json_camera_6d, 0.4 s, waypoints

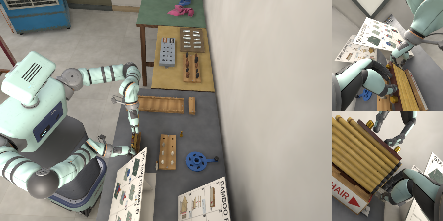R -164 218 1081, 46 48 75, 89 -23 -40, 5, tips 10 30 104, 18 46 105, 3 48 105. L -155 87 1061, -7 57 82, -31 -79 53, 20, tips 13 -23 105, 18 -55 104, 4 -56 105. Base. Camera 1063, 5 -62 -78
{"right": {"position": [-0.164, 0.218, 1.081], "rotation": [0.018, -0.847, 0.531, 0.885, -0.234, -0.402], "gripper": 0.005, "thumb": [0.010, 0.030, 0.104], "index": [0.018, 0.046, 0.105], "middle": [0.003, 0.048, 0.105]}, "left": {"position": [-0.155, 0.087, 1.061], "rotation": [-0.949, 0.219, -0.228, -0.309, -0.792, 0.527], "gripper": 0.020, "thumb": [0.013, -0.023, 0.105], "index": [0.018, -0.055, 0.104], "middle": [0.004, -0.056, 0.105]}, "base": [0.000, 0.000, 0.000]}

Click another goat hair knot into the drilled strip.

{"right": {"position": [-0.164, 0.222, 1.079], "rotation": [0.012, -0.848, 0.531, 0.887, -0.236, -0.396], "gripper": 0.000, "thumb": [0.019, 0.057, 0.091], "index": [0.016, 0.027, 0.096], "middle": [0.004, 0.038, 0.101]}, "left": {"position": [-0.155, 0.090, 1.066], "rotation": [-0.949, 0.217, -0.229, -0.308, -0.796, 0.521], "gripper": 0.029, "thumb": [0.013, -0.023, 0.105], "index": [0.019, -0.072, 0.107], "middle": [0.004, -0.056, 0.105]}, "base": [0.000, 0.000, 0.001]}
